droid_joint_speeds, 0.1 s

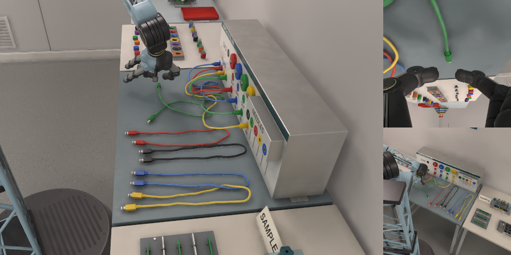R joints -39 100 -51 118 -45 -88 -58, 572 2 910, 26 43 -87, -82 58 4, 27, tips 0 -26 158, 30 122 159, 0 24 160, -30 124 157. Torso joints 857. Camera 35 -1026 1566, 44 65 -62, 84 -54 3

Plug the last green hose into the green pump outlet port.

[-0.02, 0.02, -0.07, -0.04, -0.09, -0.01, -0.06, 0.83, 0.000, 0.000, 0.000, 0.000, 0.000, 0.000, 0.000, 0.000, 0.000, 0.000, 0.000, 0.000, 0.000]
